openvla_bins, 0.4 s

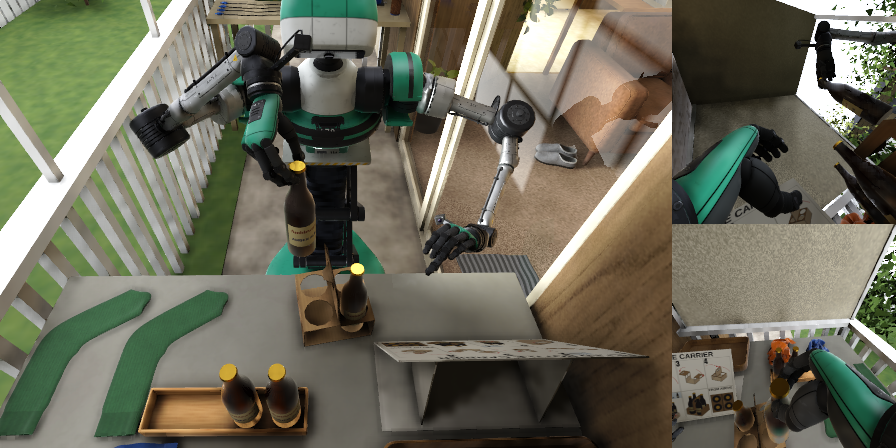R -72 -92 670, 48 73 48, -41 67 -61, 21, tips 15 29 124, 23 65 125, 6 65 124, -10 43 56, -22 42 51. L 201 78 806, -68 63 -37, 18 63 75, 57, tips 15 -10 124, 21 -83 126, 4 -83 125, -13 -83 122, -28 -85 109. Base. Camera 865, 3 -67 -74

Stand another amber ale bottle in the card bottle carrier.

191 124 128 129 112 112 17 128 128 128 128 128 128 128 128 128 128 128 128 128 128 128 128 128 128 128 128 128 153 128 128 128 128 128 128 128 128 128 128 128 128 128 128 128 128 128 128
